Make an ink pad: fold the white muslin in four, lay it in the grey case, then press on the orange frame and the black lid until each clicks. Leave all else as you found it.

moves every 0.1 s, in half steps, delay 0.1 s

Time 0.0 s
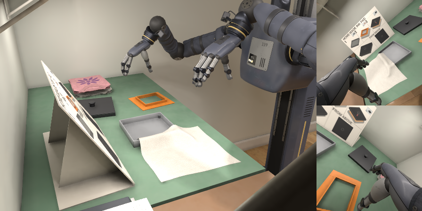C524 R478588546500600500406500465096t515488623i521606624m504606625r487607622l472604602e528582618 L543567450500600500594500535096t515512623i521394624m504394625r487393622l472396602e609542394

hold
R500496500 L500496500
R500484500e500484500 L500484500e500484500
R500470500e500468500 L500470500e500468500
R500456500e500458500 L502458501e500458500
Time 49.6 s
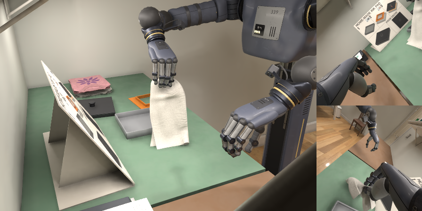C524 R508570456502600494536494407000t516530624i521544623m504543624r487547621l472549609e506536558 L547588387483599497597517518035t515478624i521428626m504428625r487427622l472426609e659539394

R460474555
R459482557502500501500
R461486559
R461488559504498501500
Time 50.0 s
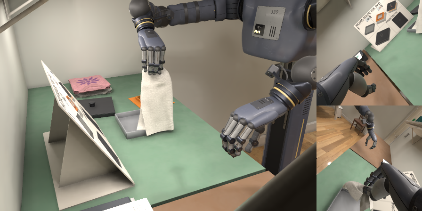C524 R499564468502600496536495407000t516530624i521544623m504543624r487547621l472549609e504532567 L547588387483599497597517518035t515478624i521428626m504428625r487427622l472426609e659539394

R461486559
R459486558502500501500
R459488558502500501500e501490536
R459486558504500501500e503486537
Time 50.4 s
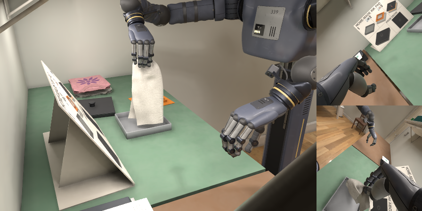C524 R491562481501600497537497407000t516530624i521544623m504543624r487547621l472549609e504532576 L547588387483599497597517518035t515478624i521428626m504428625r487427622l472426609e659539394

R461486559e503486532
R461486557
R462486555502500501500
R472490544
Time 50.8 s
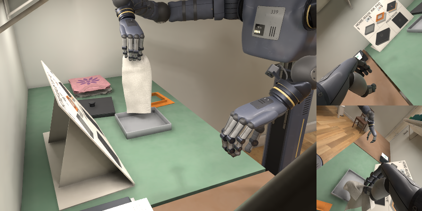C524 R482559494500600499537499407000t516530624i521544623m504543624r487547621l472549609e505529583 L547588387483599497597517518035t515478624i521428626m504428625r487427622l472426609e659539394

R481494528502500501500
R491498514
hold
hold
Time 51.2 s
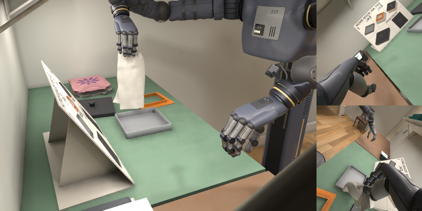C524 R477557501500600500537500407000t516530624i521544623m504543624r487547621l472549609e505529586 L547588387483599497597517518035t515478624i521428626m504428625r487427622l472426609e659539394

R501500498
hold
hold
hold
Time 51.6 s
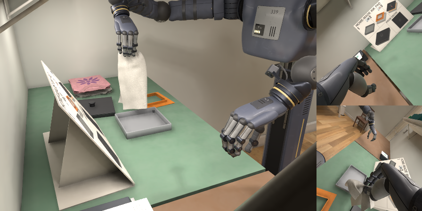C524 R477557501500600500537500407000t516530624i521544623m504543624r487547621l472549609e505529586 L547588387483599497597517518035t515478624i521428626m504428625r487427622l472426609e659539394

hold
hold
hold
hold
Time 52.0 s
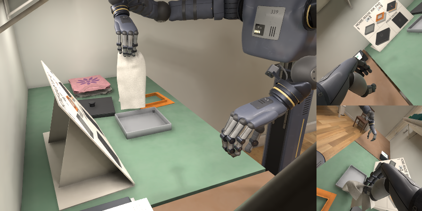C524 R477557500500600500537500407000t516530624i521544623m504543624r487547621l472549609e505529586 L547588387483599497597517518035t515478624i521428626m504428625r487427622l472426609e659539394

hold
hold
hold
hold
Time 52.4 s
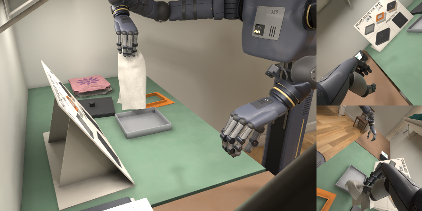C524 R477557500500600500537500407000t516530624i521544623m504543624r487547621l472549609e505529586 L547588387483599497597517518035t515478624i521428626m504428625r487427622l472426609e659539394

hold
hold
hold
hold
